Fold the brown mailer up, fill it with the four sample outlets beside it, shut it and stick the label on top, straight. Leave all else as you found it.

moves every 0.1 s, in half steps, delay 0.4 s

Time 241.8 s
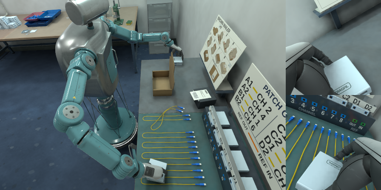C547 R499694306513595528595496468057t515497625i515593626m507544564e418613330 L559694534501595469400504508055t515502625i515406626m506456566e464652565

R503432507500498500500 L498454498
R509428528500492500500 L490450498m500499499
R517444554500484500500 L482454497
R527470578500478500500 L474460489
R532490593500472500500 L464466485500498502500
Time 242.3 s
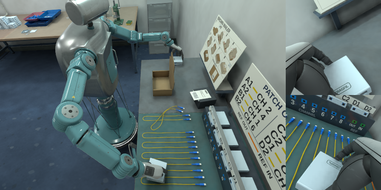C547 R499689306513595528595496468057t515497625i515593626m506544563e415608330 L559691533501595469400504508055t515502625i515406626m506456563e464650566

R535500600500470500500 L453478481
R533500599500472500500 L443490479500498500500
R529500601502476500500 L439498477
R524498602502480500500 L437500476e460504527
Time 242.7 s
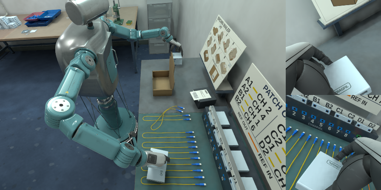C547 R502679316510595529598496478057t515497625i515593626m506545563e414604330 L556682532502595469400504507056t515502625i515406626m506455563e462649569

R520498603500486500500 L437500476500498502500
R514498604500492498500 L437500476
R505500605 L438500474
R501500604 L438500474
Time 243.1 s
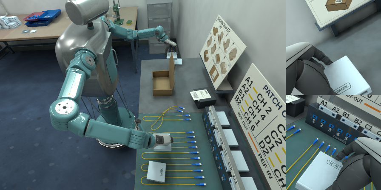C547 R509679340503595531600497500057t515497625i515593626m506545563e418609330 L543679527502595469400504506056t515502625i515406626m506455563e452651576

R499500606 L438500474500498500500
R499500606502502500500 L440500471
R500500604502504500500 L445500466500498502500
R500500604500504500500t499512502i501484501 L453500459
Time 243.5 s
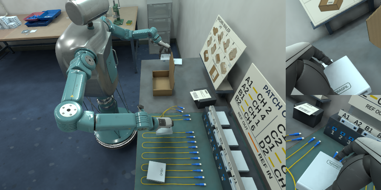C547 R512679363502595531600496505057t515497625i515593626m506545563e420613331 L529679522502595469400504504056t515502625i515406626m506455563e445652580

R500500604500504500500 L467500449
R500500604500504500500 L478502441500500500500
R500500604500504500500 L489500437
R500500604500504500500e557566543 L495500436
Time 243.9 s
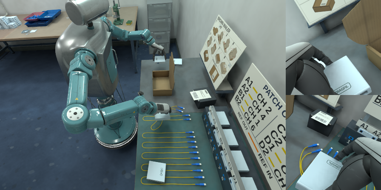C547 R511679382502595531600496504057t515497625i515593626m506545563e424618332 L518679517503595469400504503056t515502625i515406626m506455563e440654581

R497500605500504500500e562564552 L502498433
R499500606500504500500e562564562 L508500434
R503500604e562560572 L511500437
R508500601500502500500e563552578 L513500439
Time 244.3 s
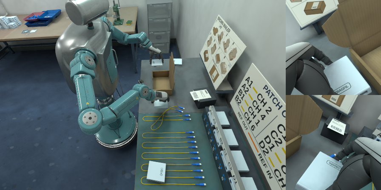C547 R512679407503595531600496501058t514496625i515593626m506545563e437635340 L513679503503595470400504502056t515502625i515406626m506455563e444661571

R517500597e563542580 L515500440498500500500
R524500582 L514500448
R516500546 L510500469
Rt501513502i501485501
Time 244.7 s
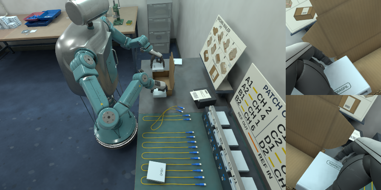C547 R512679430504595531600496498058t514496625i515593626m506545563e450648355 L514679489502595470400503503056t515502625i515406626m506455563e452665559

hold
hold
R500500500
hold
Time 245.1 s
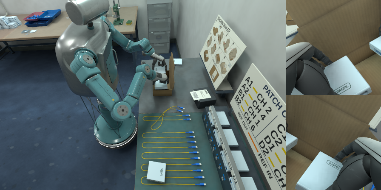C547 R516679443504595531600497498058t514496625i515593626m506545563e457652364 L517680481502595469400503502056t515502625i515406626m506455563e455666553

L500498502
hold
hold
hold
R508512522 L506512477
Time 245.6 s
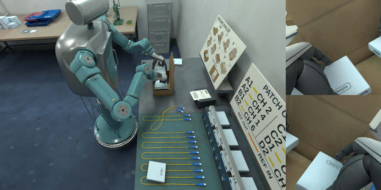C547 R516679443504595531600496498058t515496625i515593626m506545563e457652364 L517679481503595469400504502056t515502625i515406626m506455563e455666553

R517528540 L512528457500498500500
R516546533 L511546463
R507558516 L505558483
R499562506 L499562494
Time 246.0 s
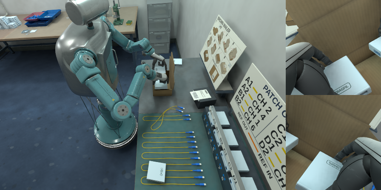C547 R516679444504595531600496498058t515496625i515593626m506545563e457652364 L517679480503595469400504502056t515502625i515406626m506455563e455666553

R500558502t502513502 L498558498
R500546500 L500546500e487506506
R500530500 L500532500
R500514500 L500516500
